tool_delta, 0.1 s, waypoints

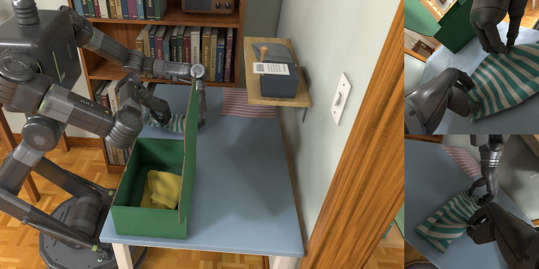R -166 819 1125, 1 100 0, 99 -1 13, 0, tips 16 41 122, 20 56 124, 4 57 124, -12 53 122, -28 56 109. L -24 847 1151, 1 100 -1, 9 1 100, 40, tips 15 -18 124, 21 -74 125, 4 -74 125, -13 -68 122, -28 -71 110. Base. Camera 1623, 1 62 78, 100 -1 0

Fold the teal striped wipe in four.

R523506485500500509501t501506498i501497498m500498499r500500500l500500500 L500500502500500500499t500500500i500500500m500500500r500499500l500500500 B500500500
